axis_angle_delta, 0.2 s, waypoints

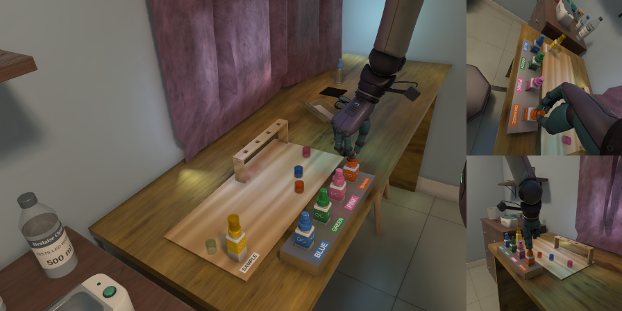R 401 -131 125, -2 -16 -99, 45 88 -16, 6, tips 15 35 124, 24 55 125, 6 57 125, -10 40 62, -21 39 56. Base. Camera 157 647 635, 54 -65 -54, -81 -59 -9

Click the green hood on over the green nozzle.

position: 0.0 -0.1 -0.1; rotation: 0.99 -0.09 0.07 4.5; gripper: 0.0; thumb: 0.2 1.4 -0.4; index: -0.2 -0.7 -0.3; middle: 0.0 -0.7 -0.3; ring: 0.0 0.0 -0.3; little: 0.0 0.0 -0.1
base: 0.0 0.0 0.0
